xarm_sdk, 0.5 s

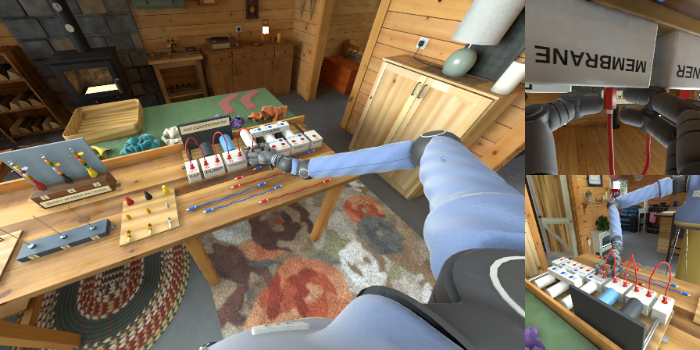R 954 -192 99, 87 44 -20, -46 89 -3, 20, tips 0 -22 159, 15 21 160, -15 20 160. Base. Head -16 46. Camera 119 -14 760, 67 -20 -71, -28 -96 0
arm.set_servo_cartesian([954.2, -191.8, 99.4, -172.4, 78.1, -145.3])
arm.set_gripper_position(112)
arm.move_thumb(0.0, -22.0, 158.9)
arm.move_index(15.2, 21.3, 160.4)
arm.move_middle(-15.2, 19.7, 160.0)
base.move(0.0, 0.0, 0.0)
head.move(-16.0, 45.9)

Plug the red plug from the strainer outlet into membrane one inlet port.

arm.set_servo_cartesian([955.4, -193.9, 104.6, -172.4, 78.2, -145.2])
arm.set_gripper_position(93)
arm.move_thumb(0.0, -20.4, 158.9)
arm.move_index(15.2, 19.7, 160.4)
arm.move_middle(-15.2, 19.3, 159.8)
base.move(-0.1, -0.1, 0.0)
